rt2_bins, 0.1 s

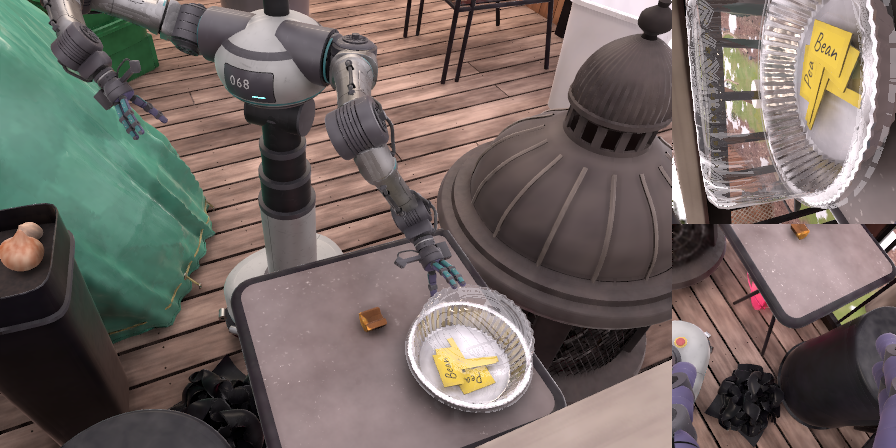R 315 -87 1004, 8 73 -67, 92 21 34, 83, tips 0 -50 96, 8 49 97, -8 49 97. L 315 485 797, 69 64 -35, -25 -23 -94, 83, tips 0 62 88, 8 -60 90, -8 -60 90. Camera 909 515 1539, -65 -27 -71, -38 92 1

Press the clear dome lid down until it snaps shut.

0 128 128 128 128 128 128 0 128 128 128 128 128 128 128 128 128 126 127 129 125 131 128 0 128 127 129 128 128 128 128 128 128
